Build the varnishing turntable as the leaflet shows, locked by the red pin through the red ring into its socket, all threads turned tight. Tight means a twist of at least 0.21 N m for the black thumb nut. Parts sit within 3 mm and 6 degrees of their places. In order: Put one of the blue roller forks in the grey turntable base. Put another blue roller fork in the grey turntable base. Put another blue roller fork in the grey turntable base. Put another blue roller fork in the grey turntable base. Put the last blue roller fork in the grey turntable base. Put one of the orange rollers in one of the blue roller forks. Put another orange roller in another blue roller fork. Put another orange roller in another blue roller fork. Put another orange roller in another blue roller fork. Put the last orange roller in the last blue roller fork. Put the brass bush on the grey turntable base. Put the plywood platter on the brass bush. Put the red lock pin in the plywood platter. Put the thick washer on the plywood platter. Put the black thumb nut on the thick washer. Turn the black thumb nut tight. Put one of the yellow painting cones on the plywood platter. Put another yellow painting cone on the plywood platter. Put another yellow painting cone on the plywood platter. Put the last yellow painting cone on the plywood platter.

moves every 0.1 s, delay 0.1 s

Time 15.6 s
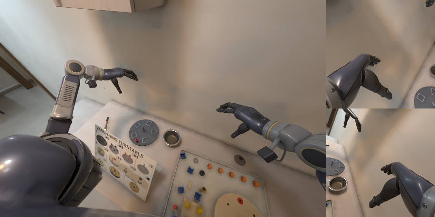C549 R567595315484591539466458584096t515488623i521606624m504606625r487607622l472604602e620596215 L451595378535591522423542451096t515512623i521394624m504394625r487393622l472396602e399599292 E517549

E419519
E396525
E391526
E407522
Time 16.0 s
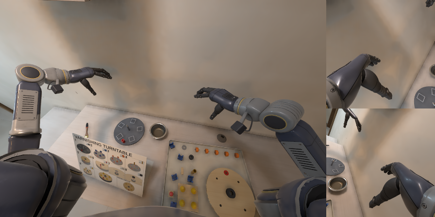C553 R535594333472591531439458568096t515488623i521606624m504606625r487607622l472604602e619595256 L405594353526591533444542428096t515512623i521394624m504394625r487393622l472396602e385598255 E498553

E440515
hold
hold
hold
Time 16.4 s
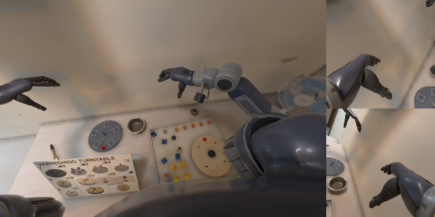C557 R507593339465591523424458549096t515488623i521606624m504606625r487607622l472604602e609594287 L376593325516591539465542416096t515512623i521394624m504394625r487393622l472396602e383597224 E483557

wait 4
Lr500501500
Li501500500m501500500r500518501l500505503
Li502500500r501548490l503533506
Li502500500m502500500r502561461l507560489
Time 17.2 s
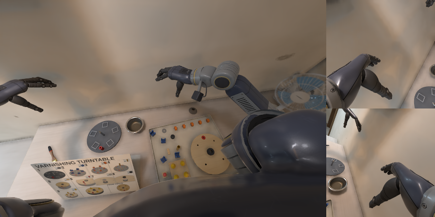C557 R507593340465591522424458549096t515488623i521606624m504606625r487607622l472604602e608594288 L376593324516591539465542416096t515512623i522395624m505394625r488418621l473408608e383597224 E483557

Lr502541450l507555459
Lr501515460l502526455
Ll501504474
hold
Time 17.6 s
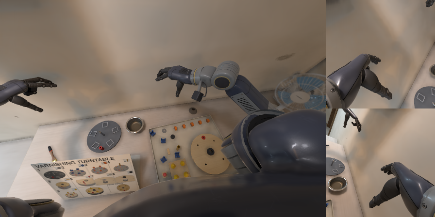C557 R507593340465591522424458549096t515488623i521606624m504606625r487607622l472604602e608594288 L376593324516591539465542416096t515512623i523394624m506394625r490460570l478461565e383597224 E483557

Lt500497501i500506501m500503500r501500498l501500496
L507501502500502500500t500489501i500515501m500512500
L514503505500504500500t500489501i501514501m500512500r500500499
L524506508499508501500t500488500i501511500m500512500
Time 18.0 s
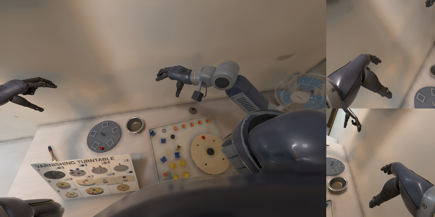C557 R507593340465591523424458549096t515488623i521606624m504606625r487607622l472604602e608594288 L378593325517591538464542417085t515505625i523406626m506402625r490460567l479461560e383597225 E483557

L532508512499511501500t500489500i500509500m500512500
L542511515499514501500t500489500i500504500m500511500e501502517
L550513515498516501500t500494500i500504500m500505500e501501520
L555515514498518501500t499500500i500500499m501500500e503502523
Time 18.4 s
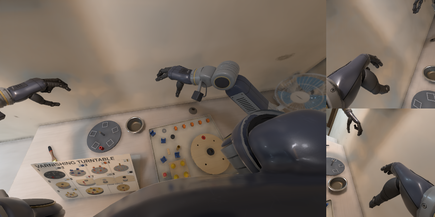C557 R507593340465591522424458549096t515488623i521606624m504606625r487607622l472604602e608594288 L393598331522592533449540424060t515491624i524416626m506416625r490460566l479461560e384598232 E483557

L558516511499520501500t500495500i500504500m500503500r500500499l500500499e505503525
L559516508499521502500t500498500i500501500m500501500r500499500e506503526
L559517505498521502500t500495500i500503500m500503500r500500499e507503527
L558518501498522502500t500501500i500499500m500499500r500500501e508503526
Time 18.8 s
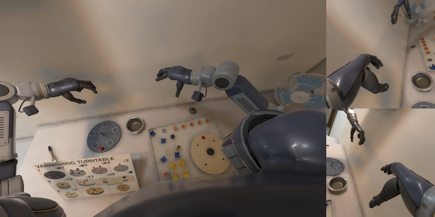C557 R507593339465591522424458549096t515488623i521606624m504606625r487607622l472604602e608594288 L422606335529593521425536445054t515488624i524419625m506418625r490460566l479461559e386600243 E483557

L557519497499523502500t500501500i500499500e509503526
L556520493499524502500m500499500l500500501e511503526
L555520489499524502500e512502526
L553520485500525502500e513501526
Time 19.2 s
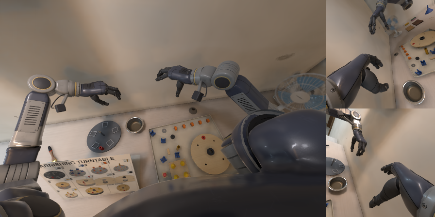C557 R507593339465591522424458549096t515488623i521606624m504606625r487607622l472604602e608594287 L443614333531595510410532470056t515488624i524418625m506417625r490460567l479461560e391601254 E483557

L551521482500526503500r500500499
L548522479500527503500
L545523476500528503500
L541524473501529503500
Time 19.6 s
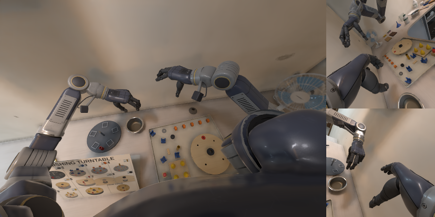C557 R507593339465591522424458549096t515488623i521606624m504606625r487607622l472604602e608594287 L467625323527596496405527513056t515488624i524418625m506417625r490460566l478461560e398602265 E483557

L536524471501529503500e518499524
L532524470501529503500e519497523
L528524470502530503500e521498522
L524525470502530503500e523500520
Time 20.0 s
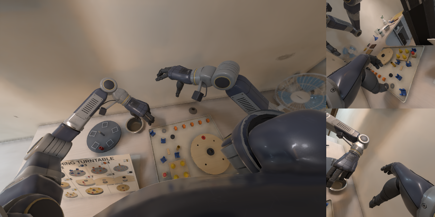C557 R507593339465591522424458549096t515488623i521606624m504606625r487607622l472604602e608594287 L480634312520597488416523549056t515488624i524418625m506417625r490460566l478461560e406601275 E483557

L520526470502530503500e524500519
L517526471503531502500e524499518
L514526473503531502500e525499517
L511525475503531502500e526499515
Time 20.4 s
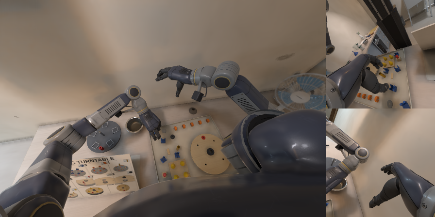C557 R507593339465591522424458549096t515488623i521606624m504606625r487607622l472604602e608594287 L488646300510598485447517583056t515488624i524418625m506417625r490460566l478461560e417601283 E483557

L509525476503531501500e526499513
L508526478504531500500e527499512
L507526480504531500500e528499511
L506525481504531500500e529499509
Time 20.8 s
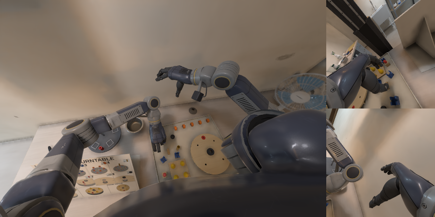C557 R507593339465591522424458549096t515488623i521606624m504606625r487607622l472604602e608594287 L492658290502599488490512599056t515488624i524418625m506417625r490460566l478461560e429601288 E483557

L507525482504531500500e530500507
L508526484504531499500e531500506
L509526485504531499500e532500504
L510525485503530498500e532501502
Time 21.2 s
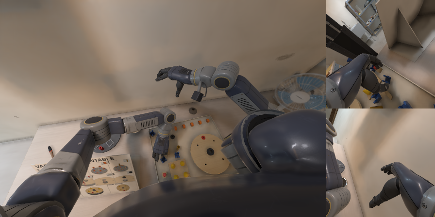C557 R507593339465591522424458549096t515488623i521606624m504606625r487607622l472604602e608594287 L495669283498600494537507593056t515488624i524418625m506417625r490460566l478461560e442601290 E483557

L510524485503529498500e530502500
L510521487503525498500e527502498
L509517488502521498500e523501497
L507512491501516498500
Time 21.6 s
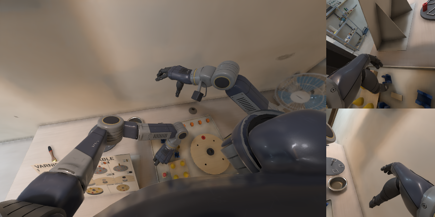C557 R507593339465591522424458549096t515488623i521606624m504606625r487607622l472604602e608594288 L500679278499600499571502570056t515488624i524418625m506417625r490460566l478461560e454602290 E483557

L504509494501510499500
L502504496501505499500
hold
L499499499500500500500
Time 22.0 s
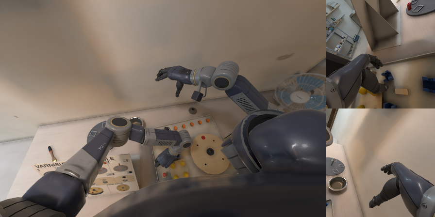C557 R506593339465591522424458549096t515488623i521606624m504606625r487607622l472604602e607594288 L502683276500600500580500560056t515488624i524418625m506417625r490460566l478461560e457602289 E483557

hold
L500500499t500497500i500503500m500503500
L500505499t500495500i500505500m500505500
L499511499i500505500m500505500
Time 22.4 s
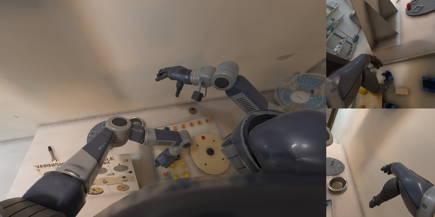C557 R507593339465591522424458549096t515488623i521606624m504606625r487607622l472604602e608594288 L502683276500600500580500560053t515487624i524419625m506419625r490460566l478461560e457602289 E483557

L499514499t500496500i500505500m500505500
L499514499t500496500i500505500m500505500
L499511499t500496500i500505500m500505500
L499508499t500496500i500505500m500505500
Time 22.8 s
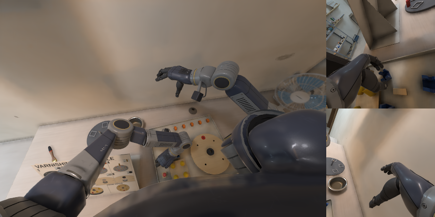C557 R507593339465591522424458549096t515488623i521606624m504606625r487607622l472604602e608594288 L501689276500600499580501560041t515482625i524426625m506426625r490460566l478461560e459605287 E483557

L500504499t500496500i500505500m500505500
Lt500495500i500505500m500505500
Lt500495500i500505500m500505500
Lt500495500i500505500m500505500
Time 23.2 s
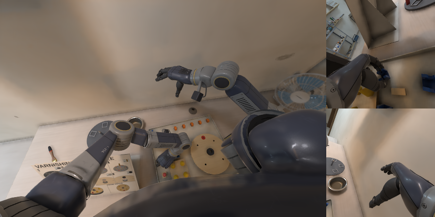C557 R507593339465591522424458549096t515488623i521606624m504606625r487607622l472604602e608594288 L501691276500600500580500560030t515477625i524432626m506432626r490460566l478461560e459605286 E483557

Lt500497499i500502499m500502499
Lt500491498i499503499m500503498r500500498l501500498
Lt501485496i499506498m500505497r500500497l501500497
L499499499t501485496m500506497r500500497
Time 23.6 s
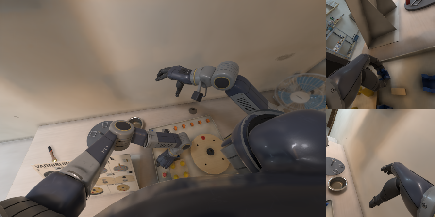C557 R507593339465591522424458549096t515488623i521606624m504606625r487607622l472604602e608594288 L501690276500600500580500560027t515476624i524433625m507433625r490460564l479461558e459605286 E483557

L499492499t501485496i499508498m499507498r500500497l501500497
L499482499r500500497
L500470499t501486497r500500497l501499498e492489510
L499461500m500507498r500500497l500500498e491485513
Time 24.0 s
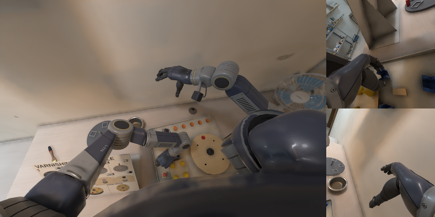C557 R506593339465591522424458549096t515488623i521606624m504606625r487607622l472604602e608594288 L501685276500600500580500560027t515475624i524433625m506433625r490460561l479461555e457603289 E483557

L497452501500498500500e488479516
L495444503500496500500r500499497l500500498e486469520
L486442508501491500500e478458523
L476445514501485500500e467453521
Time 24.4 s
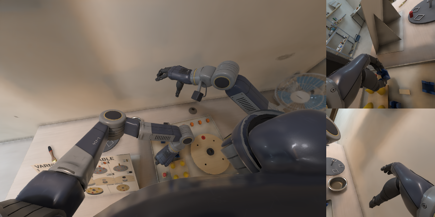C557 R506593339465591522424458549096t515488623i521606624m504606625r487607622l472604602e607594288 L500663278500600500577499563027t515476624i524434625m506434625r490460558l479461553e449589297 E483557

L465458520501478500500r499499499l500499499e453464511
L457472524502474501500e443478500
L451486524502471501500e439489490
L449497523502470501500r500498499l500499499e440495482
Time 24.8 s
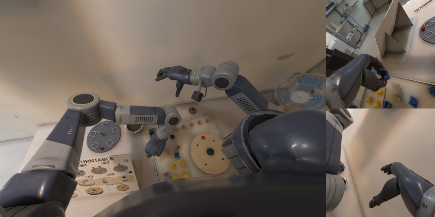C557 R506593339465591522424458549096t515488623i521606624m504606625r487607622l472604602e608594288 L484647287500600504552497585027t515476624i524434625m506434625r490459557l478460552e425578298 E483557

L448506522502471501500e444499476
L447511520502472502500e449501472
L447515517502472502500e456503470
L446518515501472502500e461505468
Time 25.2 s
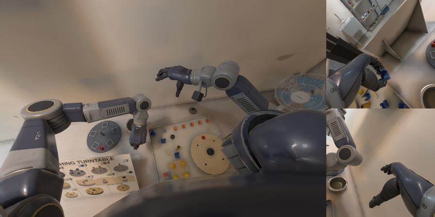C557 R507593339465591522424458549096t515488623i521606624m504606625r487607622l472604602e608594287 L461650297496600505510495599027t515476624i524434625m506434625r490457556l478459551e403578286 E483557

L446522513501472502500e467507468
L446525510502473502500e472508468
L447527508502474502500e477512467
L447528506501474502500e483516468
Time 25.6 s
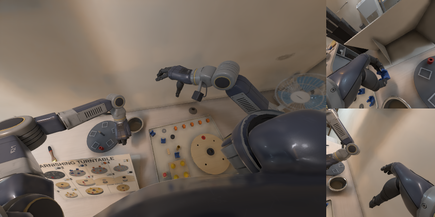C557 R507593339465591522424458549096t515488623i521606624m504606625r487607622l472604602e608594287 L435662303491600504464493593027t515476624i524434625m506434625r490457556l478459551e391582272 E483557

L449531503501475502500e488516472
L452532501501476502500e493514478
L460531499501480503500
L469529498501485502500
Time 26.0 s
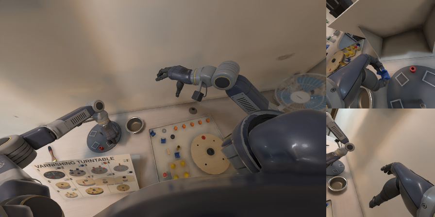C557 R507593339465591522424458549096t515488623i521606624m504606625r487607622l472604602e608594287 L414676304487599501434491575027t515476624i524434625m506434625r490457556l478459551e387589262 E483557

L482524499500491501500
L493518500
L499510499
hold
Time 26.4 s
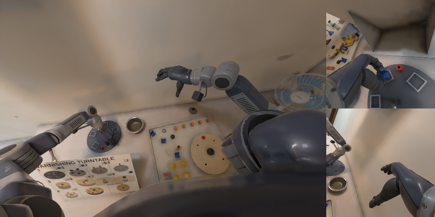C557 R507593339465591522424458549096t515488623i521606624m504606625r487607622l472604602e608594287 L409684304486599499428491569027t515476624i524434625m506434625r490457556l478459551e390593261 E483557

hold
hold
L501502498502499502500
L502505496503498503500
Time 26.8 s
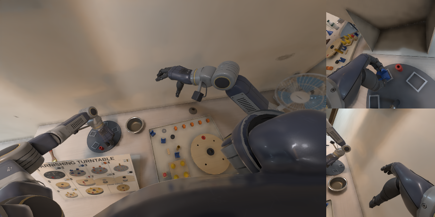C557 R507593339465591522424458549096t515488623i521606624m504606625r487607622l472604602e608594287 L409685304485599500428489569027t515476624i524434625m506434625r490457556l478459551e389593260 E483557

L503505496502498502500
L502503498
L502502499
L502502500500500498500
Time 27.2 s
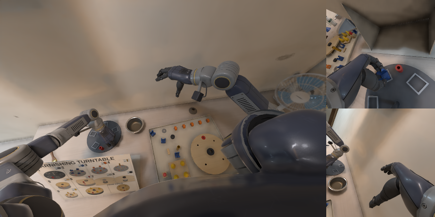C557 R507593339465591522424458549096t515488623i521606624m504606625r487607622l472604602e608594288 L410687303483599502427486567027t515476624i524434625m506434625r490457556l478459551e389594259 E483557

L500501500500500495500
L498502499500500492500
L497503499501500491500e502503501
L497503499501500493500
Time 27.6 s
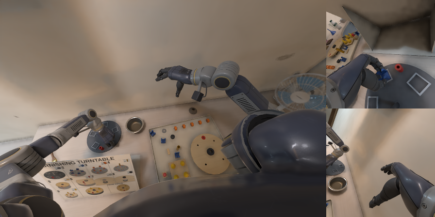C557 R507593339465591522424458549096t515488623i521606624m504606625r487607622l472604602e608594288 L410688303493600502426494567027t515476624i524434625m506434625r490457556l478459551e390596259 E483557

L498502499500500496500
hold
hold
Lt501488498i499505499m500505499
Lt500496500i500502500m500502500
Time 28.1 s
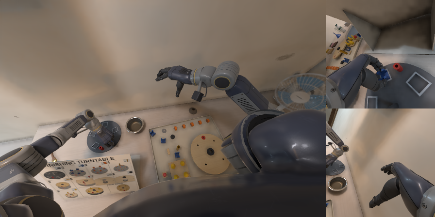C557 R507593339465591522424458549096t515488623i521606624m504606625r487607622l472604602e608594288 L409688303497600502426497567030t515478625i524433625m506433625r490457556l478459551e390596259 E483557

Lt500501500i500499500m500499500
Lt500502500i500498500m500498500
Lt500503500i500496500m500496500
Lt500504500i500496500m500496500
L500499499t500510500i500488500m500488500r500502504l500500503
Li500488500m500488500r500501504l500501503
Lr500502507l501502506
